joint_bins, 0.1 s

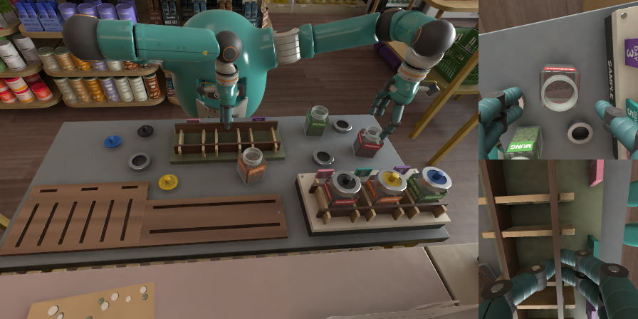R joints 137 46 -82 117 116 -82 -80, 341 6 70, 3 0 -100, -100 2 -3, 0, tips 0 -9 144, 12 8 146, -12 8 146. L joints 128 104 -86 99 -70 104 9, 426 438 128, 1 -1 -100, 97 -26 1, 82, tips 0 51 145, 12 -49 147, -12 -49 147. Torso joints 418. Base. Camera 916 -33 595, -63 9 -77, 10 99 4

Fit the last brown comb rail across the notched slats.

126 127 127 129 126 129 129 0 128 128 128 128 128 128 128 128 128 128 128 128 128 128 128 128 167 128 128 128 128 128 128 128 128 128 128 128 128 128
